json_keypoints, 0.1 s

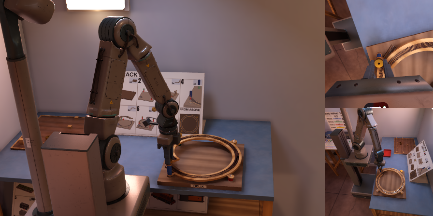R 321 -170 98, 0 1 -100, 99 -15 -1, 23. Base. Camera -1141 -486 1039, 88 20 -44, 20 -98 -5
{"arm": {"points": [321.9, -170.4, 217.8, 300.0, -166.3, 97.9, 342.8, -172.9, 97.7]}, "base": [0.0, 0.0, 0.000]}

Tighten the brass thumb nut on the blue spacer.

{"arm": {"points": [321.8, -170.4, 217.7, 303.5, -163.1, 97.8, 339.3, -176.0, 97.6]}}
